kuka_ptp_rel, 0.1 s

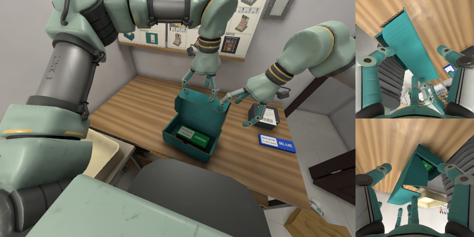R joints 94 36 -73 106 -109 106 50, 471 -83 216, 0 36 -93, -98 19 7, 107, tips 0 -62 147, 53 30 147, -54 30 146. L joints 118 20 -100 92 -100 107 24, 489 56 256, 3 0 -100, 98 -21 3, 95, tips 0 60 147, 46 -27 146, -46 -26 147. Torso joints 280. Base. Head 18 49. Camera 102 23 532, 62 21 -75, 31 -95 0

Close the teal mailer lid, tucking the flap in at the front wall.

R: PTP_REL {A1 -0.03, A2 0.01, A3 -0.03, A4 -0.10, A5 0.01, A6 -0.01, A7 -0.11}
R: GRIP(103.2)
L: PTP_REL {A1 -0.04, A2 -0.07, A3 -0.03, A4 -0.14, A5 -0.01, A6 0.01, A7 -0.08}
L: GRIP(85.7)
L: SET_thumb({thumb_x 0.0, thumb_y -2.8, thumb_z 0.8})
L: SET_index({index_x -6.1, index_y 4.1, index_z 0.0})
L: SET_middle({middle_x 6.0, middle_y 3.0, middle_z 0.0})
